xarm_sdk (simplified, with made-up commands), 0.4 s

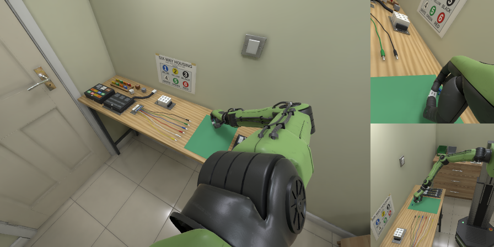R 313 -669 835, 18 -5 -98, 77 -61 17, 4, tips 18 33 106, 18 59 108, 6 45 65, -10 42 58. Head -55 48. Camera 95 -65 1527, 38 -55 -74, -82 -57 0
arm.set_servo_cartesian([313.0, -669.1, 835.1, 170.0, -3.9, 52.5])
arm.set_gripper_position(33)
arm.move_thumb(18.2, 32.9, 106.3)
arm.move_index(18.5, 58.7, 108.2)
arm.move_middle(6.3, 44.6, 65.5)
arm.move_ring(-10.0, 42.2, 57.5)
head.move(-55.0, 48.1)

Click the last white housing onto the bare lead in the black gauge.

arm.set_servo_cartesian([288.4, -645.2, 836.2, 174.5, -5.0, 68.9])
arm.set_gripper_position(0)
arm.move_thumb(18.0, 34.1, 105.2)
arm.move_index(19.2, 54.7, 106.2)
arm.move_middle(6.3, 44.2, 64.8)
arm.move_ring(-10.0, 42.1, 57.6)
